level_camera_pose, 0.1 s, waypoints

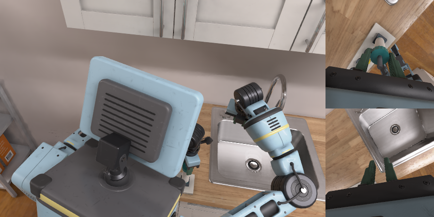R 322 731 669, 16 94 30, 90 -1 -44, 22. L 123 900 566, 0 100 0, 24 0 -97, 41. Base. Camera 1040, 2 70 71, 100 -2 0
R581683417516594530590499456022 L531725391500600500524500403041 B500500500

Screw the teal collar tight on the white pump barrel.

L531725391500600500523500403054
